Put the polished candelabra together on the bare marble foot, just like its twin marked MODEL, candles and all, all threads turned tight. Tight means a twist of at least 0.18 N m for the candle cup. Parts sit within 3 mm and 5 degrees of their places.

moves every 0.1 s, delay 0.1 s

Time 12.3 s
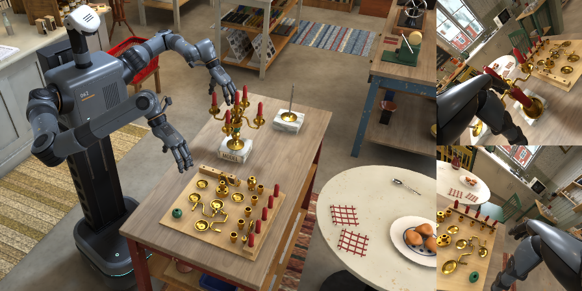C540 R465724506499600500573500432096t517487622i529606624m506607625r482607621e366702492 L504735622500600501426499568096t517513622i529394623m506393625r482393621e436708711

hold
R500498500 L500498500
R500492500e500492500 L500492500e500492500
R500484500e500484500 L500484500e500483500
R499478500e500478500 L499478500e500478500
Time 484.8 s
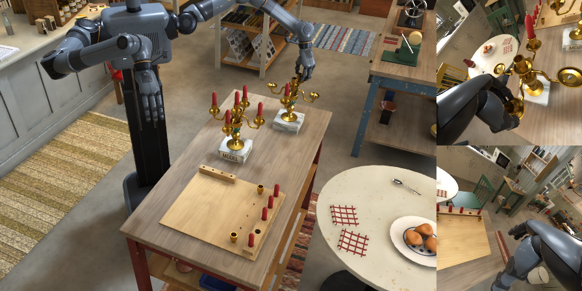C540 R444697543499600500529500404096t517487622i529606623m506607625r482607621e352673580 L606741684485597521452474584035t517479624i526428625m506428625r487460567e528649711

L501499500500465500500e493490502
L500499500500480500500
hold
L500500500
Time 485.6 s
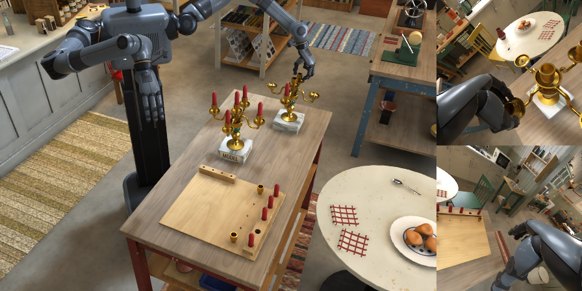C540 R444697543499600500529500404096t517487622i529606623m506607625r482607621e352673580 L606741684476597510417474550035t517479624i526428625m506428625r487460567e525645712

Li499505500
L500500500500501500500t500495500i499506500m500506500
L500500499500504500500t500497499i500501499m500501499
L500500499500515500500t501491498i500503499m500503498r500499498
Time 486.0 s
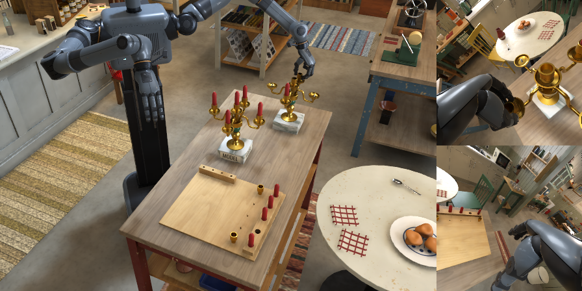C540 R444697543499600500529500404096t517487622i529606623m506607625r482607621e352673580 L606741684477597511417474550024t517474624i525433625m506434625r487460567e525645712

L499500499499528499500t501485495i500505498m500505497r500500497
L498500499499541499500
L497500499499549499500t501486496i499507498m500506498r500500497
L497500499499553499500t501486496i499509498m500508497r500500497
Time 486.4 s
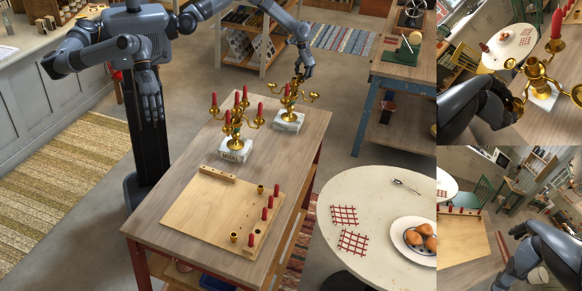C540 R444697543499600500529500404096t517487622i529606623m506607625r482607621e352673580 L606741684484597519443475578020t517471623i525434624m506434624r487460564e526648712

L497500499499554498500t501485496m500509497
L497500500499554498500r500500497
L497500501499554498500
L497500501500554499500t501485496i499507498m500506498r500499497
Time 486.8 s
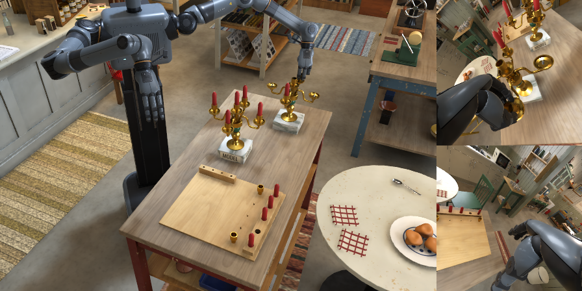C540 R445697543499600500529500404096t517487622i529606623m506607625r482607621e352673580 L606741684505597524517476596020t517471623i525435624m506435624r487460561e531657709

L498500502500554499500t501486496
L499501502500553498500t501487496i500506498m500505498r500499498
L499501502500553498500t501488497r500499498
L499500503500554498500i500505499
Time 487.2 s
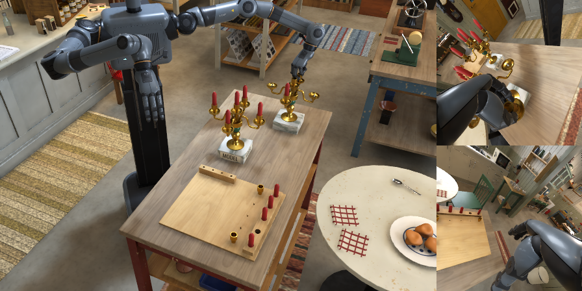C540 R445697543499600500529500404096t517487622i529606623m506607625r482607621e352673580 L605741685524596511580474554020t517471623i525435624m506435624r487459558e535666704

L499500503500554498500r500499499
L500500503500554498500
L501499502499554498500
L502499502499554498500
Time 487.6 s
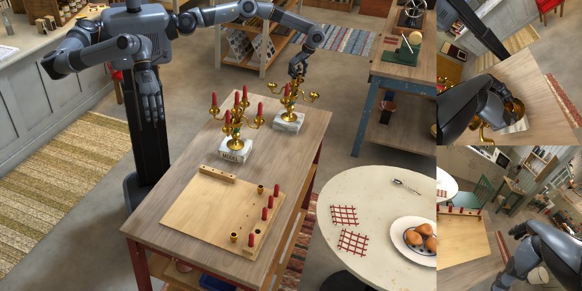C540 R444697543499600500529500404096t517487622i529606623m506607625r482607621e352673580 L605741685528596489593471478020t517471623i525434624m506435624r486458556e535665702

L502500502500554498500
L502500502500553498500t500489497
L503499501499553498500
L503499501499554498500t500490497
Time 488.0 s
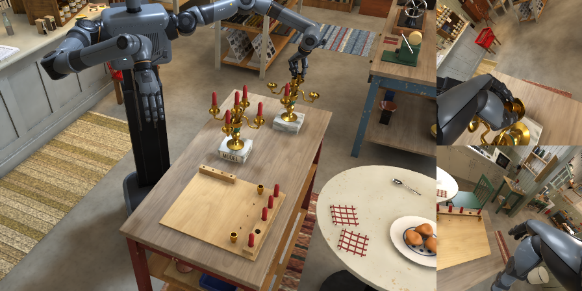C540 R444697543499600500529500404096t517487622i529606623m506607625r482607621e352673580 L606741685514595472547469417020t517471623i525434624m506435624r486457556e533658705

L503500501499554498500
L502499500499553498500e489485514
L502499499499553498500
L502499498498553498500t501488497
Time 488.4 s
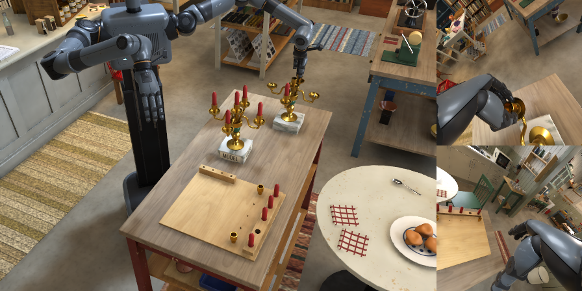C540 R444697543499600500529500404096t517487622i529606623m506607625r482607621e352673580 L606741685492595470470468410021t517472623i525435624m506435624r486457556e528651710

L501500499499553498500
L501499498499550498500
L501499498499547499500
L501499498498540499500
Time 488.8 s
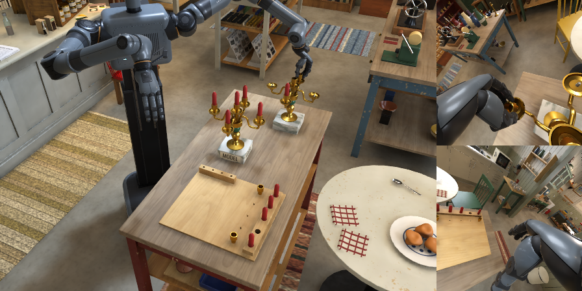C540 R444697543499600500529500404096t517487622i529606623m506607625r482607621e352673580 L606741684476596484414471458021t517472623i525435624m506435624r486457556e524647715

L501499499498531499500
L500499500499518499500
hold
hold
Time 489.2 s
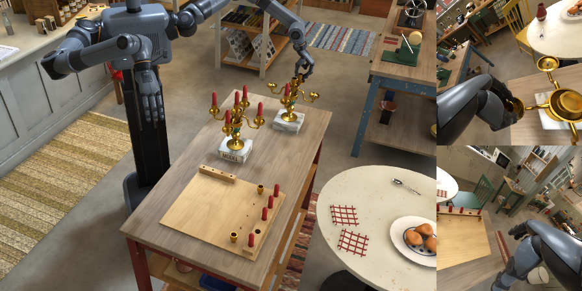C540 R445697543499600500529500404096t517487622i529606623m506607625r482607621e352673580 L606741684473596496404473502020t517472623i525435624m506435624r486457556e523648718

hold
hold
hold
Li500506498m500504499e500503503
L499499501
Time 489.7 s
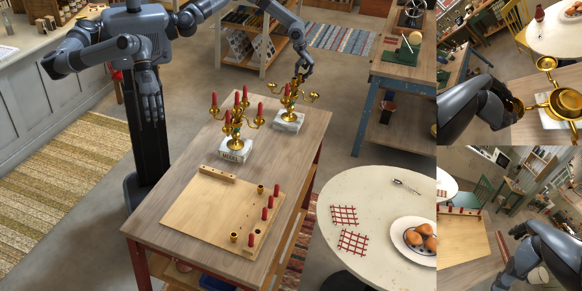C540 R444697543499600500529500404096t517487622i529606623m506607625r482607621e352673580 L606741684473596496404473502020t517472623i525435624m506435624r486457556e523647718

hold
hold
hold
Lt500494499i500503499m500503499
L500499501500498501500t500501500i500500501m500501500
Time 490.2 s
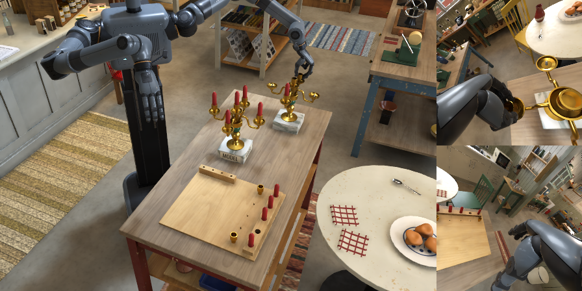C540 R444697543499600500529500404096t517487622i529606623m506607625r482607621e352673580 L606741684473596496404473502020t517471623i525434624m506435624r486457556e523648719

L500499502500487501500i500499500m500499500
L500499502500474501500t500501500i500498500m500498500
L499500502501464501500t500501500m500497500
L499500502501457502500t500502500i500497500m500497500
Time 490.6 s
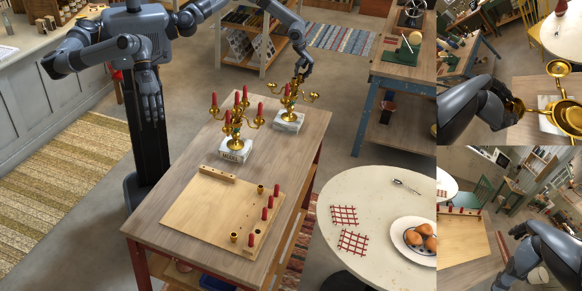C540 R444697543499600500529500404096t517487622i529606623m506607625r482607621e352673580 L606741685473596488407471476025t517474623i525432625m506433624r486457556e524647717

L499500501501451502500t500505500i500495500m500495500r500501504
L499500501501448502500t500506500r500502506
L498501501502447502500t500504500i500498500m500497500r500502508
L497501501502446502500
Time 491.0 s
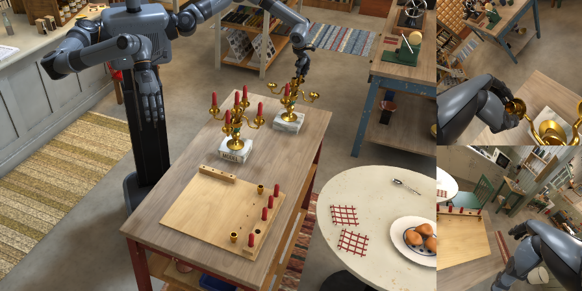C540 R444697543499600500529500404096t517487622i529606623m506607625r482607621e352673580 L606741685486595471449468420034t517479623i526427625m506428624r487459561e526648713

L497500501501446502500r500500504
L497500500501447502500
L497500499501447502500r500500502
L497500498501446502500
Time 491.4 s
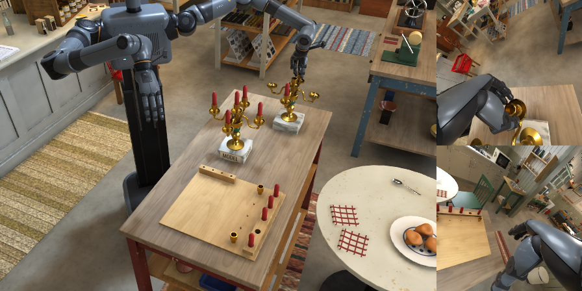C540 R444697543499600500529500404096t517487622i529606623m506607625r482607621e352673580 L606741685508595469524468408035t517480623i526428625m506428624r487460566e531654708

L497501499501446502500
L497501499501447502500
L498500498501447502500
L499499498501447502500
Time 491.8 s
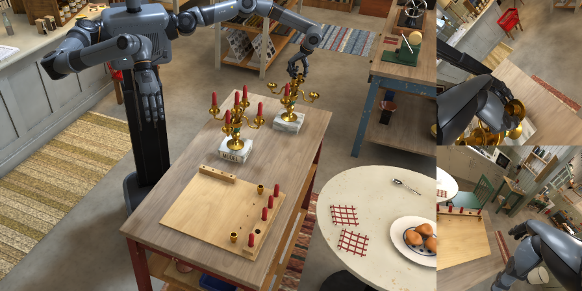C540 R444697543499600500529500404096t517487622i529606623m506607625r482607621e352673580 L605741685525595484585470456035t517480623i526428625m506428624r487460567e534662703

L499500498501447502500
L499500498501446501500e500501502
L500500498501446501500
L501499498500447501500
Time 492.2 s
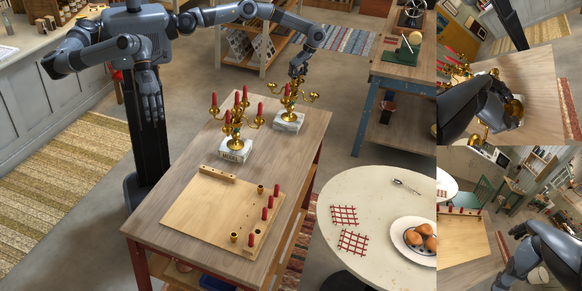C540 R445697543499600500529500404096t517487622i529606623m506607625r482607621e352673580 L605741685527596506591473532035t517480623i526428625m506428624r487460567e535667702

L501500499501447501500
L501499499501447501500
L502499499501447501500
L502499499500446501500
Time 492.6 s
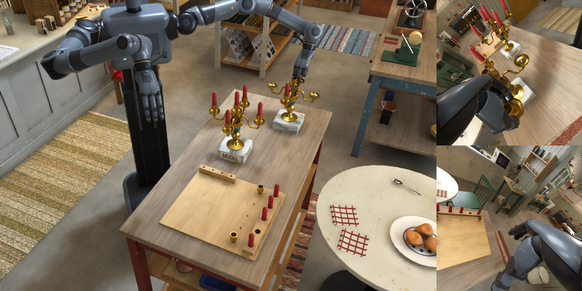C540 R444697543499600500529500404096t517487622i529606623m506607625r482607621e352673580 L606741685511597523539475588035t517480623i526428625m506428624r487460567e533662706

L502500499500446501500
L502500500501447501500
L502499501501447501500
L501499501501448501500e488481508
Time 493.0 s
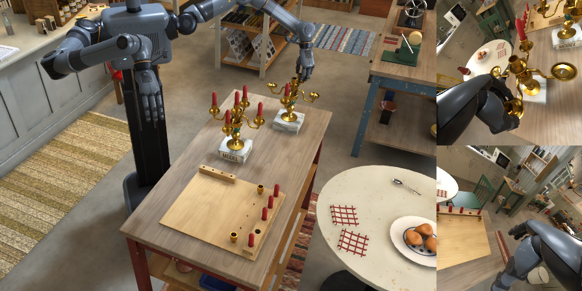C540 R444697543499600500529500404096t517487622i529606623m506607625r482607621e352673580 L606741685489597522463475589035t517480623i526428625m506428624r487460567e529652710

L501500501501455501500
L501500500500464500500
L501500500500480500500
L500499500500494500500
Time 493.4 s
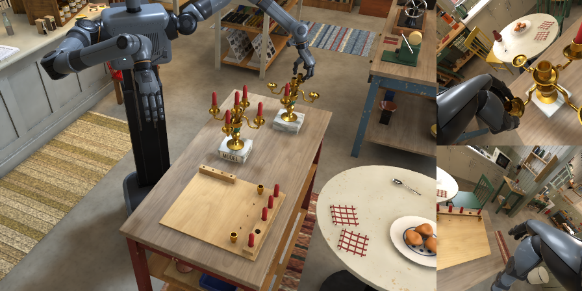C540 R444697543499600500529500404096t517487622i529606623m506607625r482607621e352673580 L606741685477597511418474552035t517480623i526428625m506428624r487460567e525645712

hold
L500500500
Lt500498500i500502500m500502500
Lt500495500i500505500m500505500
hold
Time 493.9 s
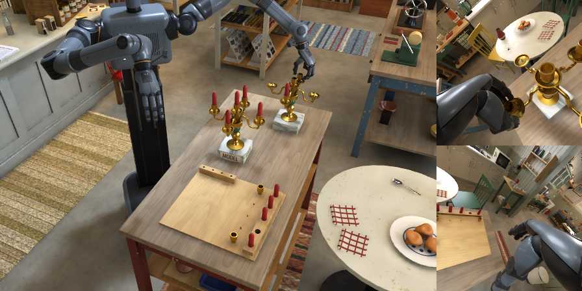C540 R444697543499600500529500404096t517487622i529606623m506607625r482607621e352673580 L606741685476597510417474550034t517479623i526429625m506429624r487460567e525645712

Lt500496500i500505500m500505500
L499500500500503500500t500497500i500504500m500504500
L499500499500515500500t500497500
L498500499500529499500t500496500i500499500m500500501
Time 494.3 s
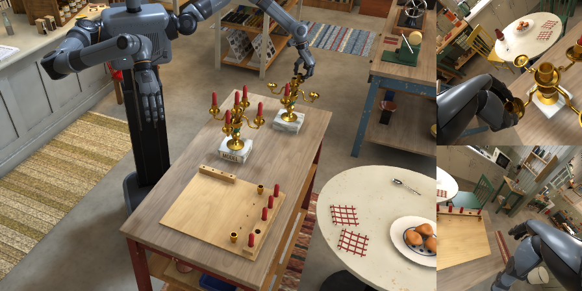C540 R444697543499600500529500404096t517487622i529606623m506607625r482607621e352673580 L606741684477597512420474554024t517474623i525434625m506434625r487460567e525645712

L498500499499541499500t500494499i500504499m500502499r500500499
L497500499499549499500t501487497i499508498m500506498r500500497
L497500499499553498500t501485495i499510497m500509496
L497500500499554498500t501487496i499508498m500507497r500500497
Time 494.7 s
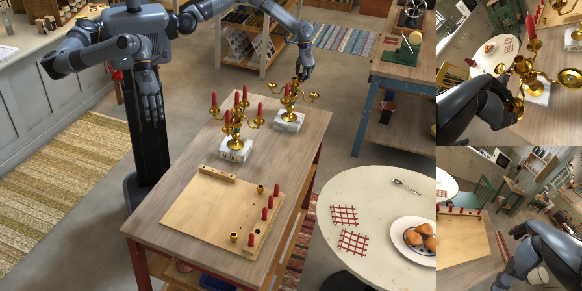C540 R444697543499600500529500404096t517487622i529606623m506607625r482607621e352673580 L606741684491597523468475592021t517472623i525434625m506435624r487460565e527650712

L497500501499554499500i499508498m500507497r500500497
L497500501500554499500t501487497m500506498r500500497
L498500502500553498500r500500497
L498500502499553498500t501487497r500500497
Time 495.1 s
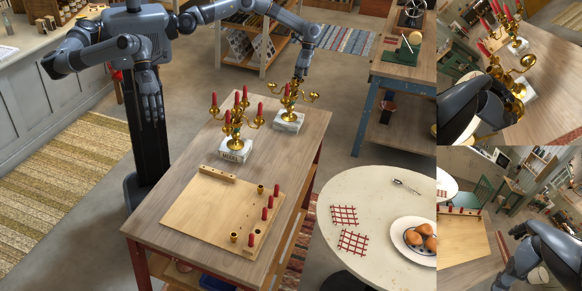C540 R444697543499600500529500404096t517487622i529606623m506607625r482607621e352673580 L605741684513597521545475586020t517472623i525435624m506436624r487460561e532660707

L499500503499554498500t501488497i499507498
L499500503500554498500t501489497r500499497
L499500503500553498500i500506499m500505499
L500500503500553498500t501490498
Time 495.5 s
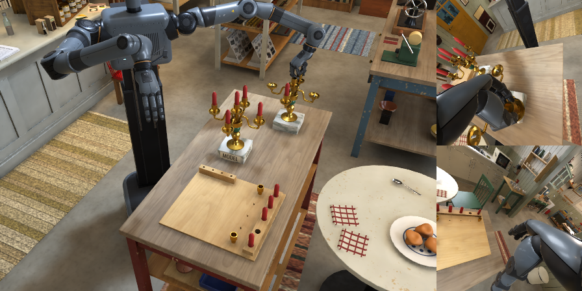C540 R444697543499600500529500404096t517487622i529606623m506607625r482607621e352673580 L605741685527596504592473527020t517472623i525435624m506436624r487459558e535666703

L501500503500554498500r500499499
L501499503500554498500t500491498
L502500502500554498500t500492498i500505498m500504498r500499499
L502500502499554498500i500504499m500503499
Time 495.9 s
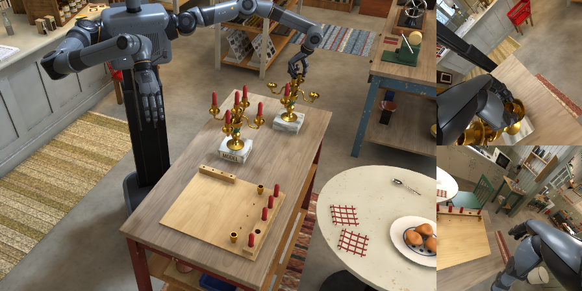C540 R444697543499600500529500404096t517487622i529606623m506607625r482607621e352673580 L605741685524595482582470451021t517473623i525435625m506436625r487458557e534664702

L502500502499554499500t500494499
L503500501499553499500t501493498
L503499500499553498500
L502500500499553498500
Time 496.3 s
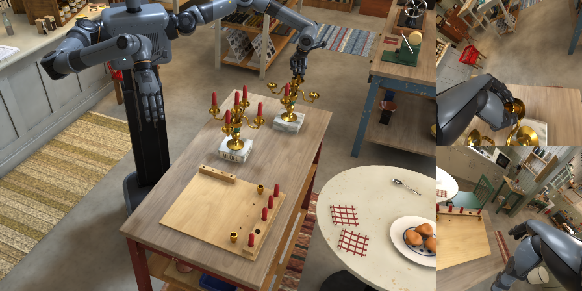C540 R444697543499600500529500404096t517487622i529606623m506607625r482607621e352673580 L606741685506595469518468407021t517473623i525435625m506435625r486458556e532656706

L502500499499553498500e489485514
L502499499499554498500t500492499
L502499498498553499500
L501500498499552499500
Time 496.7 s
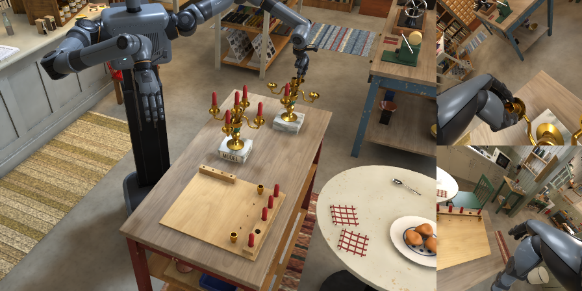C540 R444697543499600500529500404096t517487622i529606623m506607625r482607621e352673580 L606741685484595473444469423022t517473623i525435625m506436625r486458556e527650712

L501500498499550498500
L500500498498547498500t500493498
L500499498498540499500t500494498i500503499r500500501
L500499498499531499500m500502499
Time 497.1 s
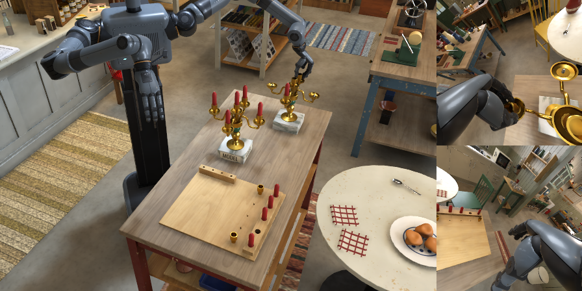C540 R444697543499600500529500404096t517487622i529606623m506607625r482607621e352673580 L606741685473596490406472481022t517474624i525435625m506436625r486458556e524647716

L500500499499518499500t500494499r500500502
Lt501492499i500504499m500503499
Lt501490498i500505499m500504499
Lr500500499
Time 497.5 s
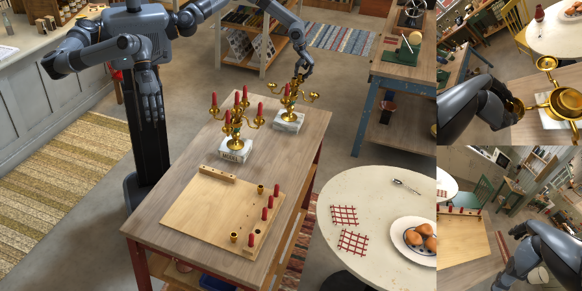C540 R444697543499600500529500404096t517487622i529606623m506607625r482607621e352673580 L606741684473596496404473502021t517473624i525435625m506435625r487457558e523647718

Lt500491498
Lt500492498
Lt500493499
L499500499i500504499m500503499
Lt500494499
hold
Lt500495498i500503499r500500501
Lt500496499m500502499r500501502
Lt500498500i500501500m500501500r500500501
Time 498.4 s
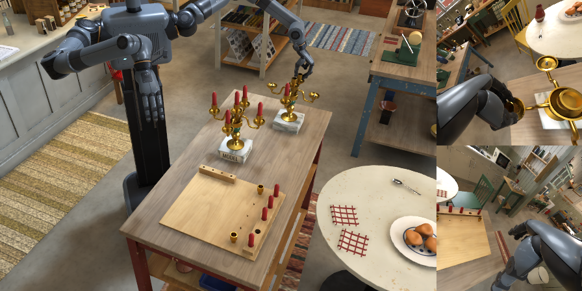C540 R444697543499600500529500404096t517487622i529606623m506607625r482607621e352673580 L606741684473596496404473502021t517473624i525435625m506435625r486458557e523647718

Lt500500501i500500501m500500501r500500499
L499500500500493501500t500501500i500499500m500499500
L499500501501482501500t500501500i500499500m500498500
L499501501501470501500t500502499i500498499m500498499e502500496
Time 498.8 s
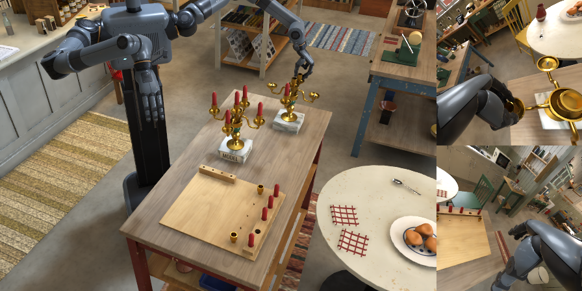C540 R444697543499600500529500404096t517487622i529606623m506607625r482607621e352673580 L606741684473596494404472498024t517474624i525434625m506434625r487458557e523647717

L500500502501462501500t500503500i500497500m500497500
L500499502501456502500t500505500i501493500m500493500r500501504
L499500503501451502500i501495500r500502506
L499500502501449501500m500496500r500502506
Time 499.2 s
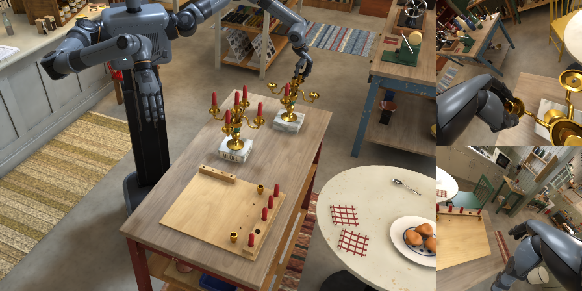C540 R444697543499600500529500404096t517487622i529606623m506607625r482607621e352673580 L606741684477595480419470449030t516477624i526430625m506430625r487458557e525647715

L498500502501448502500t500501500r500501506
L498500501501448502500m500501500
L498500500502448502500
L498500500502448502500r500500501
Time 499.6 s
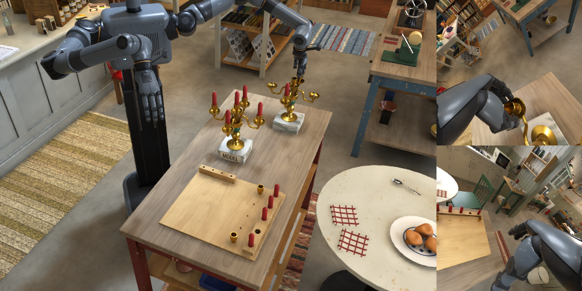C540 R444697543499600500529500404096t517487622i529606623m506607625r482607621e352673580 L606741685495595468480468408036t516480624i526427625m506427625r487460565e529651710

L497500500501448502500r500500501
L497500499501448501500
L498500499501449501500
L498500499501449502500
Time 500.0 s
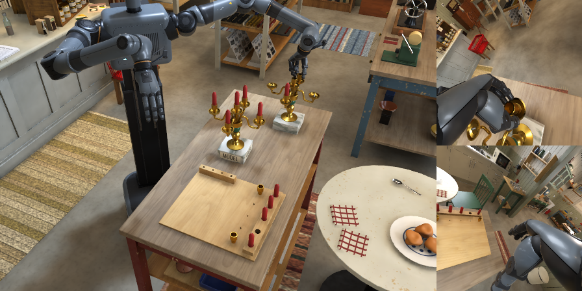C540 R444697543499600500529500404096t517487622i529606623m506607625r482607621e352673580 L605742685516595473553469421036t516480624i526427625m506427625r487460567e533659705

L498500499501448502500
L499500498501448502500
L499500498501449501500
L499500498501448501500
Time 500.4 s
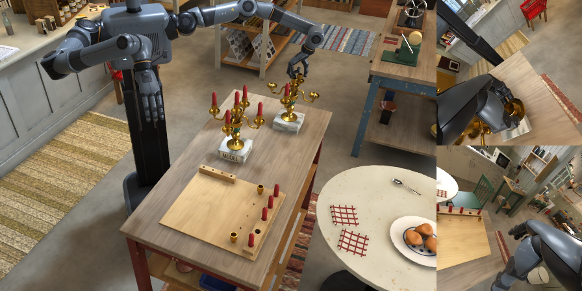C540 R444697543499600500529500404096t517487622i529606623m506607625r482607621e352673580 L605742685527596491594471482036t516480624i526427625m506427625r487460567e535666701

L500499498501448501500e499497504
L500499498500452501500
L501499498500457501500
L501500500500469501500
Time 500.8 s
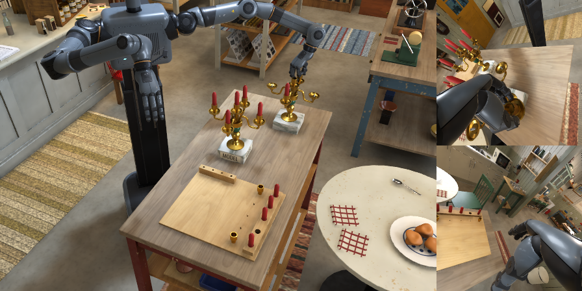C540 R444697543499600500529500404096t517487622i529606623m506607625r482607621e352673580 L605742684524596512580474553036t516480624i526427625m506427625r487460567e535666703

L500500500500486500500
hold
L500500500500500500500
hold
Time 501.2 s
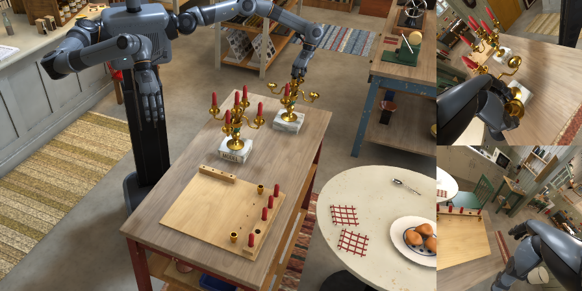C540 R444697543499600500529500404096t517487622i529606623m506607625r482607621e352673580 L605741684518597518562474574036t516480624i526427625m506427625r487460567e534663705

hold
Lt500494500i500505500m500506500
hold
L499500500500501500500t500494500i500505500m500506500
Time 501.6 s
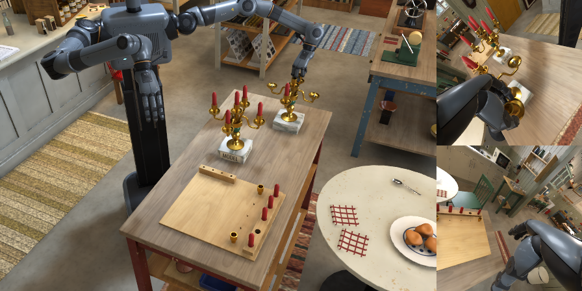C540 R444697543499600500529500404096t517487622i529606623m506607625r482607621e352673580 L605742684518597518562475574031t516477624i526429625m506430625r487460567e534664705

L499500500500504500500t500495500i500505500m500504500
L499500500500516499500t501494499i500502500m500502499r500500499
L499500501499531499500t501487496i500505498m500505497r500500497
L499500502499543499500t502484495i500505498m500507497
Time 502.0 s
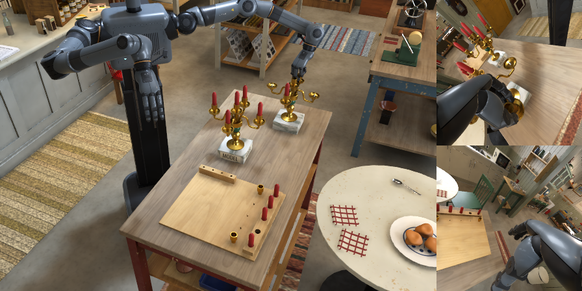C540 R444697543499600500529500404096t517487622i529606623m506607625r482607621e352673580 L605742685522596515574474562023t517473624i525434625m506434625r487460566e534664705

L499500502499549499500t500488496m500505498r500500497
L500499502500551498500t500486497i499507499m500508498r500500497
L500500502500552498500t500486496i499508498r500500497
L500500502499553498500t500485496m500509497r500500497
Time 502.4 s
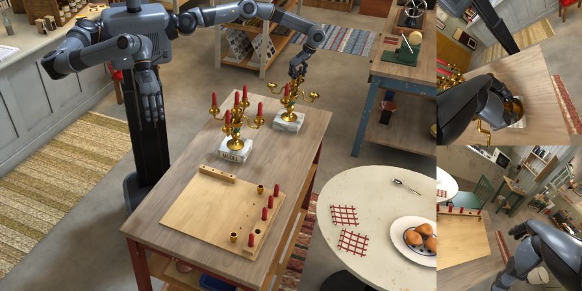C540 R445697543499600500529500404096t517487622i529606623m506607625r482607621e352673580 L605742685528596495596471496020t518471623i525435624m506435624r487460562e535667702

L500499502499553499500t500486496i500507498m500508497r500500497
L502499501500552498500t499488497i500505499m500506498
L502500501500552498500t499489497r500499498
L502499501499552498500t499490498i500504499m500505499r500499498
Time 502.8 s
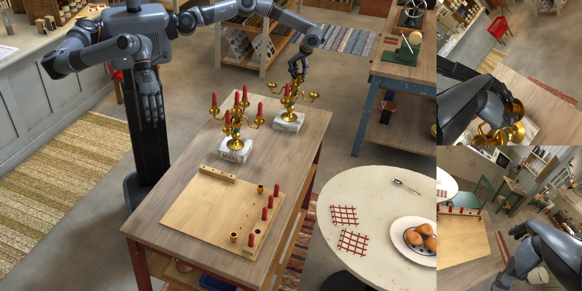C540 R445697543499600500529500404096t517487622i529606623m506607625r482607621e352673580 L606742685519595476563469429020t518471623i525435624m506435624r487460559e534662703

L502499501499552498500t499491498m500504499
L502499500499552498500t498492498r500499499
L502500500499552498500t497492498i500504499m500503499
L502500499499552498500t496493498i500503499r500499499e489486514
